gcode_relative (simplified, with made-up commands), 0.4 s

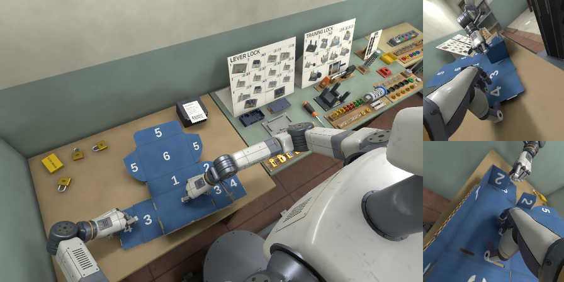R 388 65 -1, 0 0 -100, 35 94 0, 29, tips 16 17 107, 16 77 107, 6 44 74, -10 40 66, -21 39 59. L 467 335 11, -5 -25 -97, 21 94 -26, 31, tips 16 -15 108, 16 -77 108, 6 -44 74, -10 -40 66, -21 -39 60. Base. Camera 197 306 934, 32 -43 -84, -67 -73 12

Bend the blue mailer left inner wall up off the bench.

T1 G91 G1 X0.0 Y0.0 Z0.0 A0.0 B0.0 C0.0 S33.6
T1 M100 (thumb) 1.0 0.0 1.0
T2 G91 G1 X-3.3 Y-9.0 Z28.9 A-9.5 B1.9 C-0.3 S26.1
T2 M100 (thumb) 0.3 -1.6 -0.6
